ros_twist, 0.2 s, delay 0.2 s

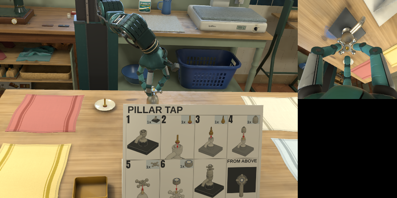R 569 170 199, 0 0 -100, 16 -99 0, 37, tips 0 -27 153, 23 13 152, -23 13 152. Base. Camera 1394 -32 716, -81 19 -55, 19 98 7

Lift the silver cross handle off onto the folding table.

twist: {linear: {x: 0.000, y: 0.000, z: 0.000}, angular: {x: 0.00, y: 0.00, z: 0.00}}
gripper: {position: 0.019}
thumb: {thumb_x: 0.000, thumb_y: 0.011, thumb_z: -0.012}
index: {index_x: -0.029, index_y: -0.016, index_z: -0.014}
middle: {middle_x: 0.029, middle_y: -0.018, middle_z: -0.014}
cmd_vel: {linear: {x: 0.000, y: 0.000}, angular: {z: 0.00}}
